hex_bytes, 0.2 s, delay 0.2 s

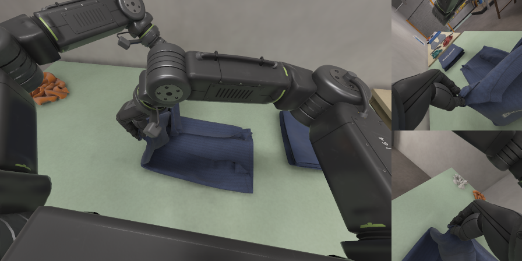R -140 323 220, 0 100 0, -98 0 22, 0, tips 11 35 104, 19 45 106, 3 44 107, -11 38 102, -23 40 92. L -82 323 455, 1 100 0, -98 1 22, 1, tips 13 -30 105, 18 -44 106, 2 -44 105, -11 -39 103, -23 -40 92. Base. Head 9 54. Camera 1350, 0 81 58, 100 0 0

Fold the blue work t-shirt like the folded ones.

7FF7EC7FC800800800FFF8008008008008008008008008008008008008008008008007EC7FD7F9800800FFF8008008008008008008008008008008008008008008007E15F97F7800800
